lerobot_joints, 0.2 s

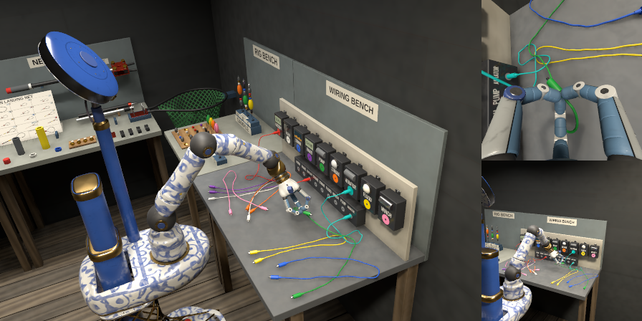R joints 14 31 20 98 -60 55 -96, 598 -129 908, 25 -56 -79, -65 51 -57, 3, tips 0 -10 129, 10 2 132, -8 2 133. Torso joints 439. Base. Camera -45 -1334 1930, 28 83 -49, 92 -37 -10
{"j1.pos": 14.0, "j2.pos": 30.7, "j3.pos": 20.4, "j4.pos": 98.4, "j5.pos": -60.3, "j6.pos": 54.6, "j7.pos": -96.2, "grip.pos": 2, "thumb_x.pos": 0.0, "thumb_y.pos": -9.8, "thumb_z.pos": 128.9, "index_x.pos": 9.8, "index_y.pos": 2.2, "index_z.pos": 132.2, "middle_x.pos": -7.9, "middle_y.pos": 1.6, "middle_z.pos": 132.5, "t1.pos": 438.8, "forward.pos": 0.0, "left.pos": 0.0, "turn_left.pos": 0.0}

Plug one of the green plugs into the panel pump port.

{"j1.pos": 13.4, "j2.pos": 32.1, "j3.pos": 19.2, "j4.pos": 99.7, "j5.pos": -72.1, "j6.pos": 48.2, "j7.pos": -106.6, "grip.pos": 0, "thumb_x.pos": 0.0, "thumb_y.pos": -6.1, "thumb_z.pos": 127.9, "index_x.pos": -3.0, "index_y.pos": -1.6, "index_z.pos": 124.2, "middle_x.pos": 5.2, "middle_y.pos": -2.8, "middle_z.pos": 123.5, "t1.pos": 438.8, "forward.pos": -0.1, "left.pos": 0.0, "turn_left.pos": 0.0}
